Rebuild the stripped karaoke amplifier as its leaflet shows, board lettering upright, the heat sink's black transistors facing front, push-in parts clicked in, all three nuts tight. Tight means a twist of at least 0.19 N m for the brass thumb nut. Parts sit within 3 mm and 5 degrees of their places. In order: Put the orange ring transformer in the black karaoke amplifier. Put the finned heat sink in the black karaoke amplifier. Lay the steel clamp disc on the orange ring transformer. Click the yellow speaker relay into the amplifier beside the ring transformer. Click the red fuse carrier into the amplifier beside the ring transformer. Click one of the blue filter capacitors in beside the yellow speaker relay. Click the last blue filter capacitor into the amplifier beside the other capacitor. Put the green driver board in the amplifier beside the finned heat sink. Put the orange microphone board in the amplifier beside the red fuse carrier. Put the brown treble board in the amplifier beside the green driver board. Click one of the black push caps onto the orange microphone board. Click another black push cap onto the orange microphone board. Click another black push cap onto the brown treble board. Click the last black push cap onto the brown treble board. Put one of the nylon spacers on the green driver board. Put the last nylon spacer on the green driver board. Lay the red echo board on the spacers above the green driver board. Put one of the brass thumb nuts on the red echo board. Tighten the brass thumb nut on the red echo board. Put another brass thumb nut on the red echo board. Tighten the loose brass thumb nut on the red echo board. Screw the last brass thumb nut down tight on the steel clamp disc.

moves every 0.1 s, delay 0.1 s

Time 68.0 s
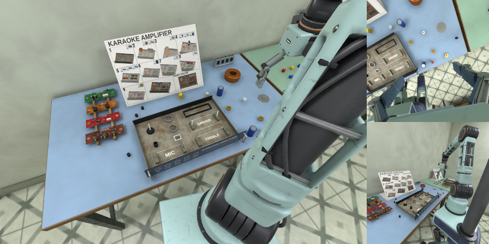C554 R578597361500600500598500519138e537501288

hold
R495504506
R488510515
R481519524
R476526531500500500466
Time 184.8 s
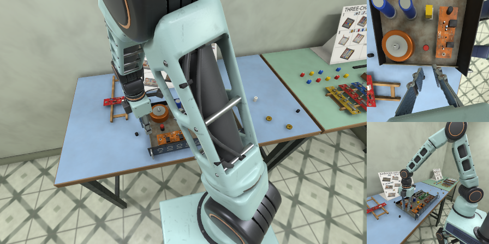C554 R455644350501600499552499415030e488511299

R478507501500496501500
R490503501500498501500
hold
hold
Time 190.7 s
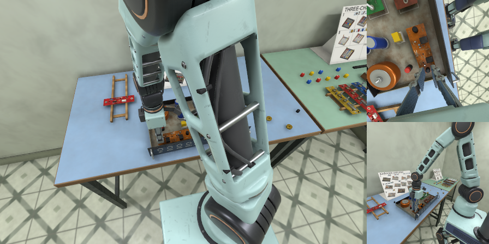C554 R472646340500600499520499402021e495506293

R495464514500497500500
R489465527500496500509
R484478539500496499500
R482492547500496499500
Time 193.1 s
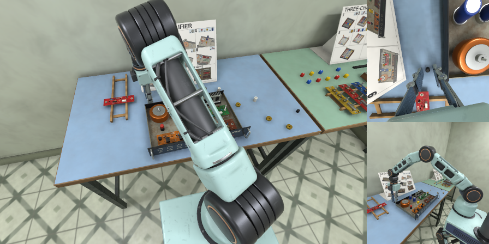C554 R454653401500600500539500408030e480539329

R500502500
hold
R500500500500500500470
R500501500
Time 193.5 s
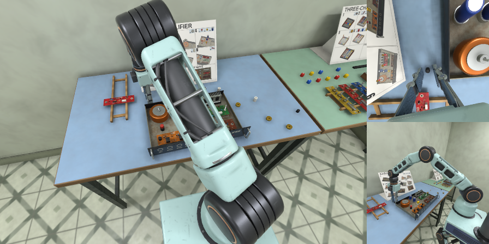C554 R454653401500600500539500408030e480539330

hold
hold
hold
hold
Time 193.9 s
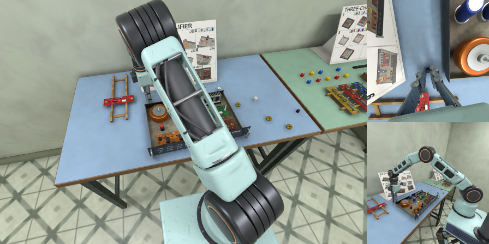C554 R454654401500600500539500408013e480539330

R500498500
R502487499
R505476497
R513468490500502500500
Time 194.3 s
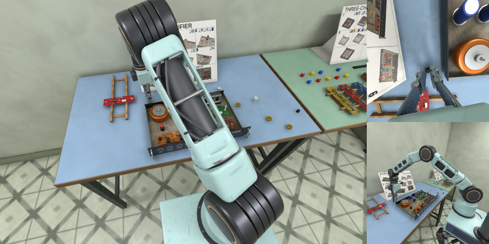C554 R454650400500600501539500408013e481538329

R522467482499503500500
R530473476499503500500
R537482473499503500500
R539488472499504499500
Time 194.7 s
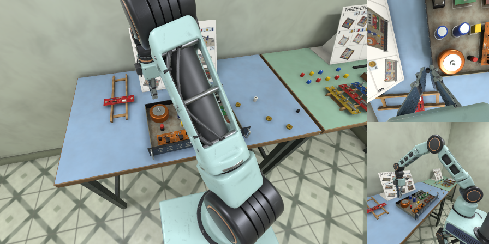C554 R465638392499600501535501406013e487525321

R539490471499504499500
R539493470499503499500
R540495470500503499500
R539497470500503500500
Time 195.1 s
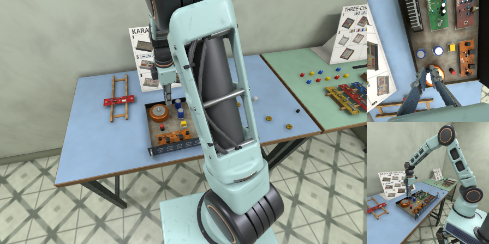C554 R482634379500600501530501405013e496513310

R539500470499504500500
R539503471499504499500
R539504471499503499500
R540505470499503499500
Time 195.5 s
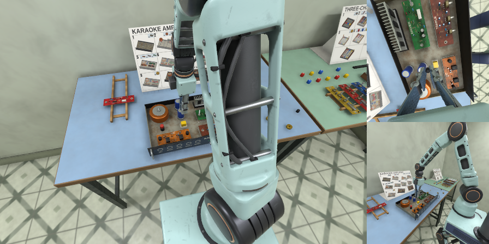C554 R499634365500600501525501403013e504506301

R539508471499503500500
R533512475500503500500
R526515480500503499500
R516515488
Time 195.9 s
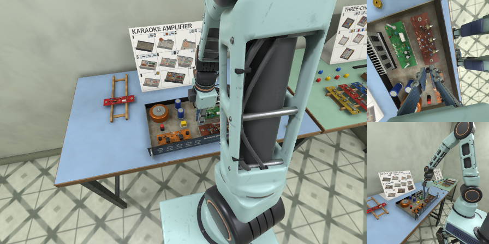C554 R514639353499600501520501402013e511503295

R507512495
R502507499
hold
hold
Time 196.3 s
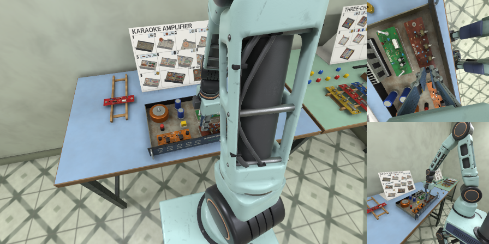C554 R517643351500600500519500402013e512503298

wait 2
R500502501
R500503501499500501500
R500504500
R500503500
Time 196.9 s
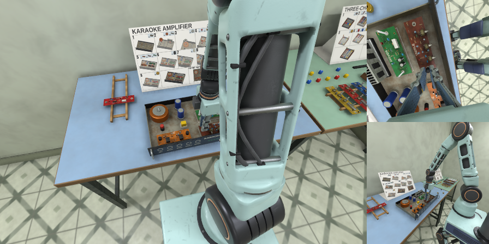C554 R517644351500600500519500402013e512504299

R500503500
R500504500
R500505500
R500505500
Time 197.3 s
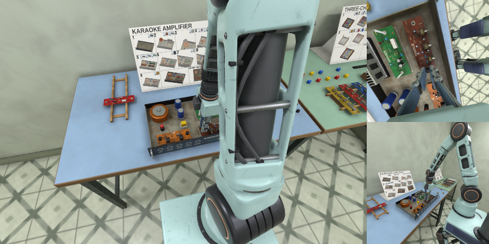C554 R517645351499600499519500402013e511504300

R500506500
R500506500
R500507500
R501508500
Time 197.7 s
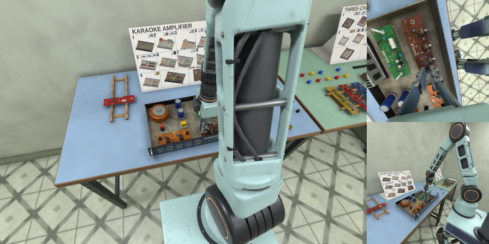C554 R517647351499600500520500402013e511505302

hold
hold
R500504500
R500500500500500499510
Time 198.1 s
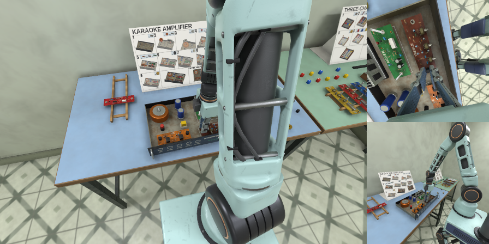C553 R517647352499600500519500402013e511505302

R500500500500500499508
R500499500
hold
R500497500
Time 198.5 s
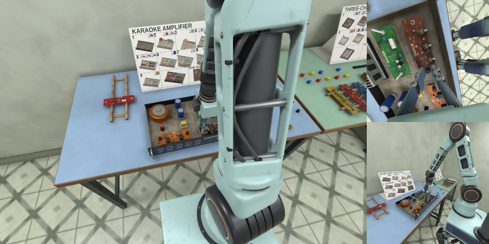C554 R517647351500600500519500402021e511505301

R501487500
R503475501
R513466504
R525466507500500500509
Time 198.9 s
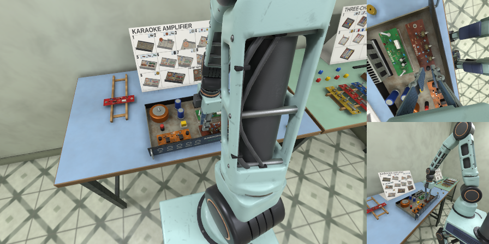C554 R518639352500600500520500402021e512503296

R538479510
R547495513
R550505513
R551507513
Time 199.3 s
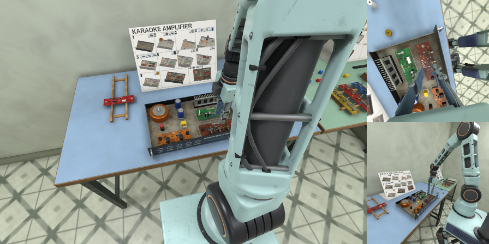C554 R536632356499600500519500402030e518501293

R550508513
R550508514
R549508513
R549508513
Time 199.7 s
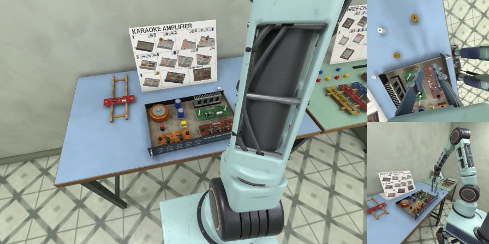C554 R558635361499600499519500402030e523506305

R550508513
R550508513
R549507513
R550507514501501499500
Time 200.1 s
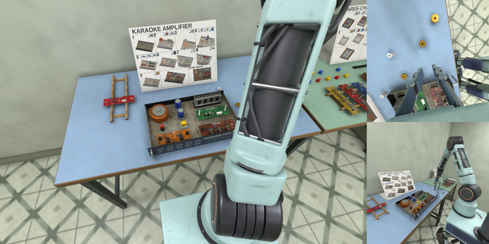C554 R580638367499600499519499402030e532513316

R550508513
R549508513
R549508513
R549508513
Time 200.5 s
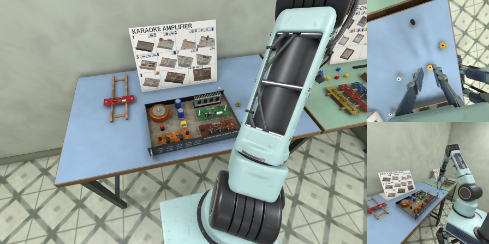C554 R602642372500600499519500402030e545522324

R550508513
R549507513
R546507513
R541507511
